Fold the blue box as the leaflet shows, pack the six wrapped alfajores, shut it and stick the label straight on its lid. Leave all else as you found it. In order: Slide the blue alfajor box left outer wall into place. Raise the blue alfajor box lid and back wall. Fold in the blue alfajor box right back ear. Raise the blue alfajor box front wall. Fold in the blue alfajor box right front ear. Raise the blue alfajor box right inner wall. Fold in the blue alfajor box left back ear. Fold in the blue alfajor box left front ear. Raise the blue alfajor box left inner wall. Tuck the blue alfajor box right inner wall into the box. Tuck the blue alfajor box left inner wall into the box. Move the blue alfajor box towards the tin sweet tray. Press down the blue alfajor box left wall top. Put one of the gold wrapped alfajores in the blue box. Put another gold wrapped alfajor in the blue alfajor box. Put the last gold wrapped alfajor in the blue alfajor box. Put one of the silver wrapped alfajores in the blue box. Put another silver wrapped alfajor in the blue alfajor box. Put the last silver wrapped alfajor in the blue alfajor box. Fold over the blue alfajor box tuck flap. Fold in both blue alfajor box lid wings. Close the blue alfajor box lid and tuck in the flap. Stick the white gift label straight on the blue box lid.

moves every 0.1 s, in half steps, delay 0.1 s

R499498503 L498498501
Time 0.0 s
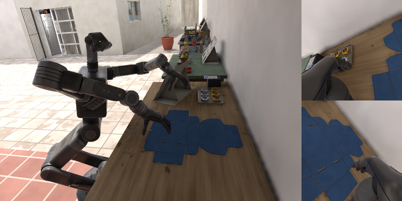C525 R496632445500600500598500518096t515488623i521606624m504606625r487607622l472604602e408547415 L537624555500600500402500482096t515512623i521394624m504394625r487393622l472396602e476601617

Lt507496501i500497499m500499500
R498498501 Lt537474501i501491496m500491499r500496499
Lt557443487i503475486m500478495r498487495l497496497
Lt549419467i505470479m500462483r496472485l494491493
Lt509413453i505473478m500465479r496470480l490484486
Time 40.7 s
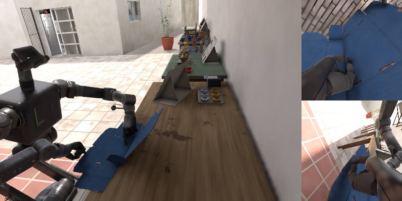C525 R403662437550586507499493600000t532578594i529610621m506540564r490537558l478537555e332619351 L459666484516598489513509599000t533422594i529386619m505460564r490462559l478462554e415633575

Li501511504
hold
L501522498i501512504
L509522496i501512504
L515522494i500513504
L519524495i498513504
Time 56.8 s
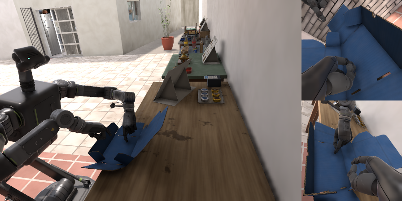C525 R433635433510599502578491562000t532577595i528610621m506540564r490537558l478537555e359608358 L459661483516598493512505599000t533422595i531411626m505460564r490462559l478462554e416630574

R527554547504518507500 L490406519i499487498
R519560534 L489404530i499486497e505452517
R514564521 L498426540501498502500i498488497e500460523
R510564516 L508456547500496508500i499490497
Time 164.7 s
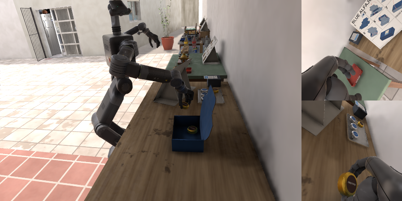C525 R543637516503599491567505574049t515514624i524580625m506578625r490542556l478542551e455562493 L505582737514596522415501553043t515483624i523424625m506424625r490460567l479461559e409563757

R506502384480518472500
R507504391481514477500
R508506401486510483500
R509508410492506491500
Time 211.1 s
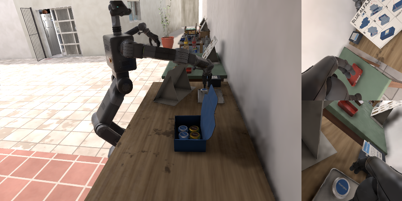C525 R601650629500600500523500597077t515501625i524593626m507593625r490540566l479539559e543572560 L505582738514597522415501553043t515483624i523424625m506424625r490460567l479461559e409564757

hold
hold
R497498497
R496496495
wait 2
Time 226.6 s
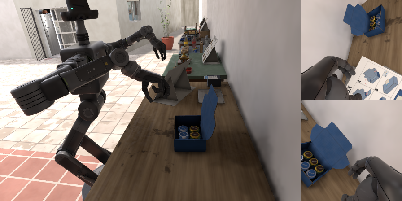C525 R499583429519598494597482516044t515517625i524576625m506576625r490540566l479539560e401555388 L513582602522597514444500583043t515483624i523424625m506424625r490460567l479461559e434564660

B482451470
B486460476
B489469481
B493481488
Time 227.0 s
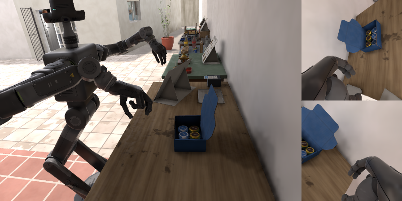C525 R482583400519598493598482507044t515517625i524576625m506576625r490540566l479539560e380555369 L511582571523596513452500588043t515483624i523424625m506424625r490460567l479461559e438564636

hold
hold
hold
hold
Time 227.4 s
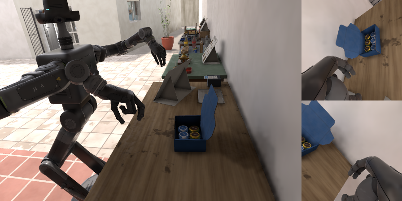C525 R477583395518598492598482506044t515517625i524576625m506576625r490540566l479539560e376555365 L510582565523596512453500589043t515483624i523424625m506424625r490460567l479461559e438563631

hold
hold
hold
hold
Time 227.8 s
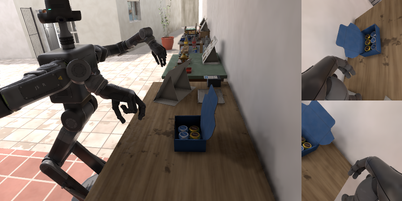C525 R478583395518598492598482506044t515517625i524576625m506576625r490540566l479539560e375555365 L511582565523597512454501589043t515483624i523424625m506424625r490460567l479461559e438564631

hold
E502500
E516500
E544499
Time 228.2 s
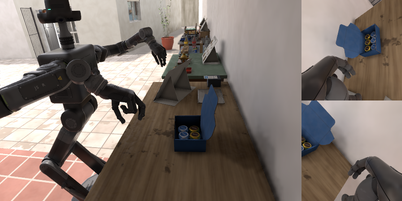C525 R478583395518598492598482506044t515517625i524576625m506576625r490540566l479539560e375555365 L511582565523597512454501589043t515483624i523424625m506424625r490460567l479461559e438564631

E578498
E611498
E633497
E643497
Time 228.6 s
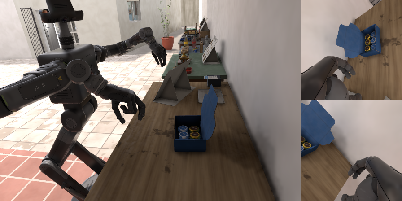C525 R478583395518598492598482506044t515517625i524576625m506576625r490540566l479539560e375555365 L511582565523597512454501589043t515483624i523424625m506424625r490460567l479461559e438564631

E639497
E620498
E590499
E554499
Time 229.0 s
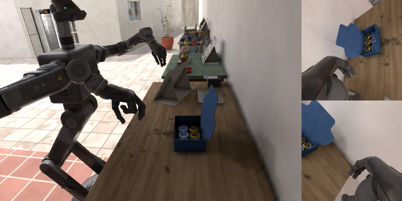C525 R478583395518598492598482506044t515517625i524576625m506576625r490540566l479539560e375555365 L511582565523597512454501589043t515483624i523424625m506424625r490460567l479461559e438564631

hold
hold
hold
hold
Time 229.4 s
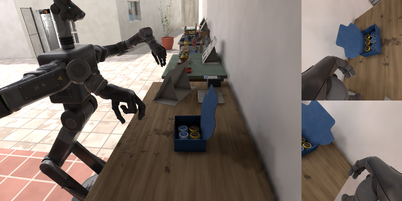C525 R478583395518598492598482506044t515517625i524576625m506576625r490540566l479539560e375555365 L511582565523597512454501589043t515483624i523424625m506424625r490460567l479461559e438564631

hold
hold
R536500528502498498500 L498510468492502499500t500499500m500501500
R569502556501496496500 L497520438485502497500
R591504577501494496500 L498530421479504496500t500495500i500502500m500502500r500500499
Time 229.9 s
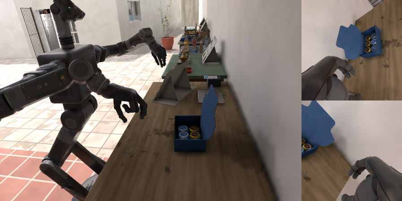C525 R481583398519598493598481506044t515517625i524576625m506576625r490540566l479539560e377555364 L510583562524597509454503589043t515482624i523424625m506424625r490460567l479461559e439564631

R594504578503494495500 L504536422479504496500t500498500
R594504578503494495500 L505540426479504496500t500495499i500503499m500503499
R589504577503494495500 L505542430479502496500t500501500i500501500m500501500
R587502576503494493500 L504544434479502496500t500497500i500501500m500502500
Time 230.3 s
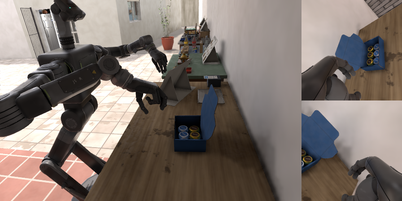C525 R500584413522597496597479510044t515517625i524576625m506576625r490540566l479539560e401556364 L511590546527596495456517588036t515478624i523427625m506427625r490460566l479461559e442569628

R589502575503494493500e612500532 L507546438479504496500t500501501
R589502575503494493500e607500539 L510548445481504495500t500496500i500502500m500502500
R589502577503494493500e604500546 L515552450481504495500t500501500m500501500
R587504578503496493500 L522556453481504497500
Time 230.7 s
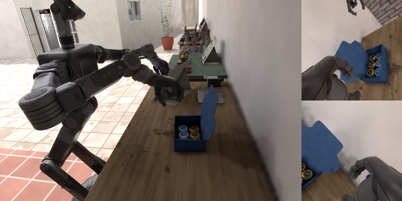C525 R517585428525597499596475513044t515517625i524576625m506576625r490540566l479539560e423556369 L513599534529594482459529586033t515477624i523428625m506428625r490460566l479461559e445575625

R587504576503496493500 L528560454481504497500t500501500
R587502576503494495500 L536564455481504495500
R589502575503494495500 L543570456481504495500t500499500i500501500m500501500
R589500575503494493500e580502571 L551576458481504495500t500496500m500502500
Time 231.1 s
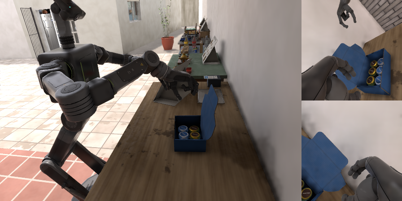C525 R535586443528596502595473516044t515517625i524576625m506576625r490540566l479539560e442557380 L519612524530590469462541583034t515478624i523429625m506429625r490460566l479461559e447585620

R587502574503494493500e572502572 L558580459481504495500t500499500m500501500
R584500572503494493500e564502574 L562584462483504497500t500495499i500502500m500502500
R584500572505494493500e561504580 L567584465483504495500t500501500i500501500m500501500
R584500570505494493500 L570586469485504495500t500498500
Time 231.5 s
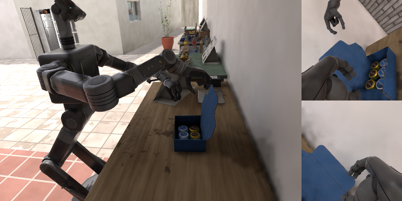C525 R552587458530595505593469519044t515517625i524576625m506576625r490540566l479539560e456558394 L531628516530585457465552578028t515474624i523430625m506431625r490460566l479461559e452598610

R577502563 L566582474485504497500t500502500
R548500540501498496500 L543552482t500501500
R519498515 L517522493
L500498500499500496500
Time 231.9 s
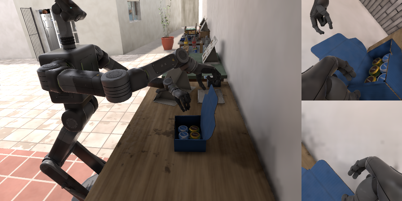C525 R565588469532594507592467521044t515517625i524576625m506576625r490540566l479539560e466559410 L542641511530581449468558574029t515475624i523431625m506431625r490460566l479461559e455610593

hold
hold
hold
hold
